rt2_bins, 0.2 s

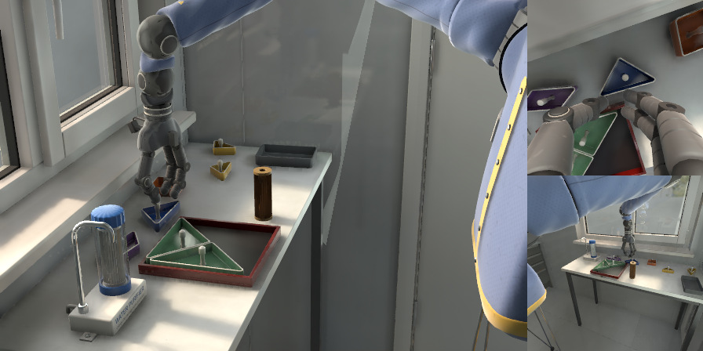R 832 -353 89, 3 -3 -100, -41 -91 2, 22, tips 0 -23 177, 15 21 178, -15 21 178. Base. Camera 283 1115 746, 20 -91 -37, -98 -20 -2

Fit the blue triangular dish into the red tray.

0 140 113 123 130 136 131 217 128 128 128 128 128 128 128 128 128 128 128 128
